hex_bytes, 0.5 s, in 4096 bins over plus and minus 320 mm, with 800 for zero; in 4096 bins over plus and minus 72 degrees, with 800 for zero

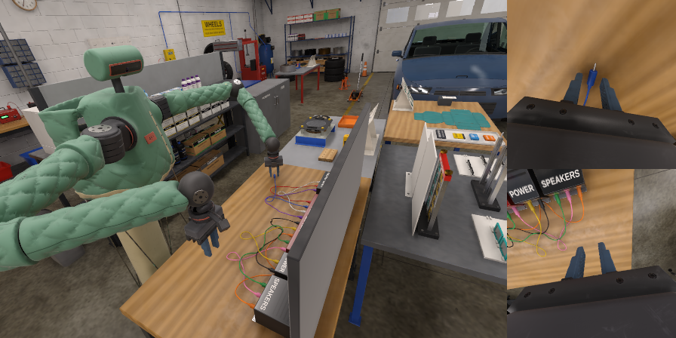R -176 532 501, 0 100 0, -48 0 -88, 26. L 54 793 1314, 0 100 0, 100 0 -2, 33. Base. Camera 814, -5 49 87, 100 10 0

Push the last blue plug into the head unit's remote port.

7FE8007FF800800800C4880080081D8038037FDFF0800800800
